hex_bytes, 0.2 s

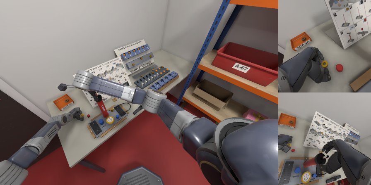R -262 476 413, 0 100 0, -27 0 96, 45, tips 10 16 124, 25 75 125, 7 77 126, -10 41 58, -22 41 53. L -453 741 419, 29 94 18, 53 0 -85, 20, tips 17 -22 106, 17 -71 107, 7 -43 74, -10 -40 66, -21 -39 60. Base. Camera 1499, 0 74 67, 100 0 0

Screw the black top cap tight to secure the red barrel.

7D47FC5D58008008006A98247DD8007F183E8007FB8187FF8007F383380A7E7825800800800800800800CBD800800800800800800800800800800800800800800800800800800
